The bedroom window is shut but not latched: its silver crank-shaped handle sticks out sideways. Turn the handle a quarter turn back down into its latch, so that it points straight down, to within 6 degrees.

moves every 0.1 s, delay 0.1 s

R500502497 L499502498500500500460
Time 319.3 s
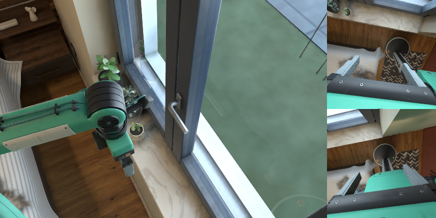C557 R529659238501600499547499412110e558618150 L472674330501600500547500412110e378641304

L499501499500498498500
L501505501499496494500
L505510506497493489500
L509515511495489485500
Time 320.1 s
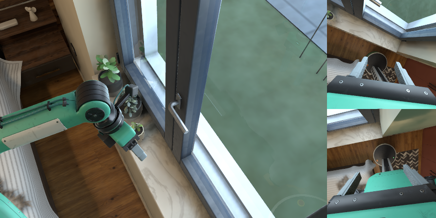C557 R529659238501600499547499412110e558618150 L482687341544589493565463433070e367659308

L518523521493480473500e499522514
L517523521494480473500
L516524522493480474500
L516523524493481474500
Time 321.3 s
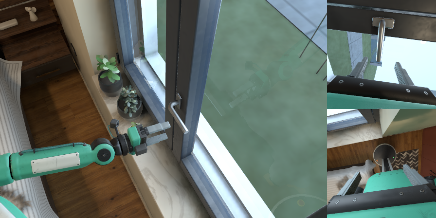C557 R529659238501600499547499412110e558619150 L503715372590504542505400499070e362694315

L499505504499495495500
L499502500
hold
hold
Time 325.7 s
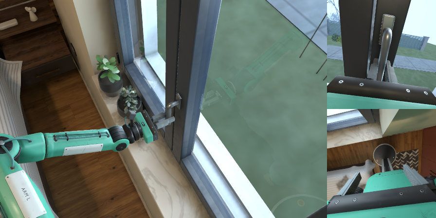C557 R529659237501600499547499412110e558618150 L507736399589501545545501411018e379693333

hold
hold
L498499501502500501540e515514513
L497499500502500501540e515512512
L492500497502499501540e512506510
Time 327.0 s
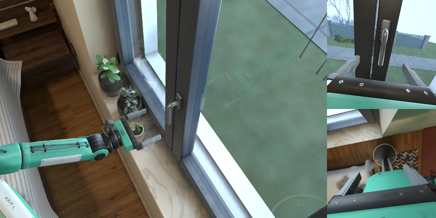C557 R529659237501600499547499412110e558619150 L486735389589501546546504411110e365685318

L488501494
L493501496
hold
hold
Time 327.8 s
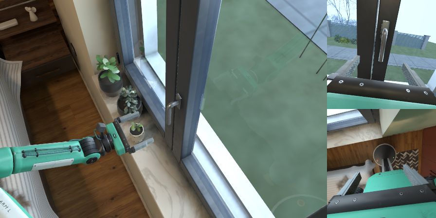C557 R529659238501600499547499412110e558619150 L483735387589501546546504411110e364683316

hold
hold
hold
hold
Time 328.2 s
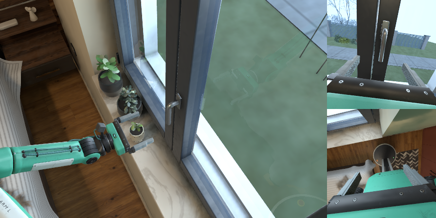C557 R529659237501600499547499412110e558619150 L483735387589501546546504411110e364683316

done
